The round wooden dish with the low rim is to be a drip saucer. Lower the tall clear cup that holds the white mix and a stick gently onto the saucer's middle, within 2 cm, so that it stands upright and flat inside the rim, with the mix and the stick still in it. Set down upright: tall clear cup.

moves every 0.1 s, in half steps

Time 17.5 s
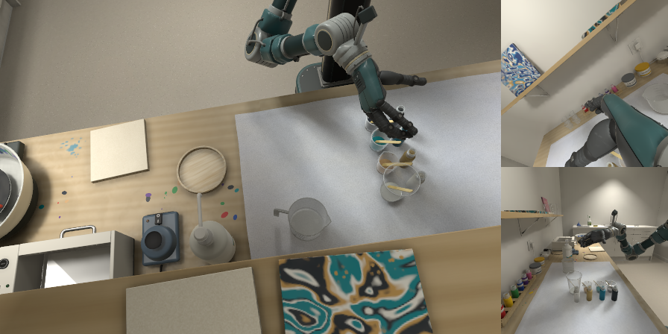C567 R567659347592528471468507405096t515488623i521606624m504606625r487607622l472604602e488700428

R503498503
R503502500500500503500
R502510496499498508500
R502522486499498518500
R505534478500496528500
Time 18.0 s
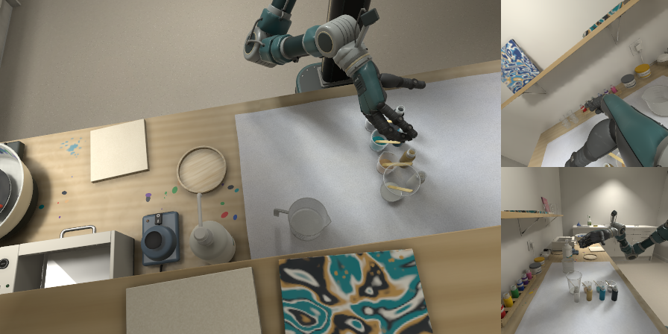C567 R567661346590533472469505405096t515488623i521606624m504606625r487607622l472604602e487699427

R506542472499494537500
R506546469500494541500
R503548469500494541500
R506548469500494541500
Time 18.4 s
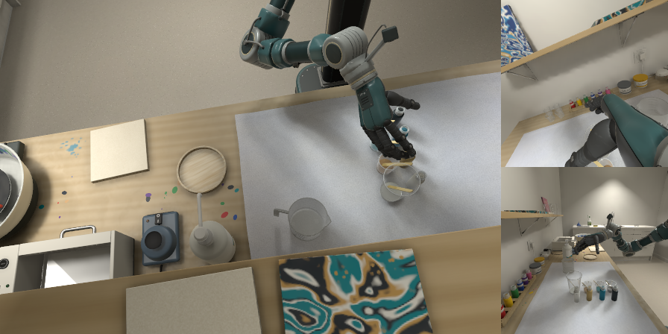C567 R568672339579556476473497404096t515488623i521606624m504606625r487607622l472604602e486693422

R505548468500492541500
R506548469500492541500
R506550469500492541500e519484472
R507548471499494540500
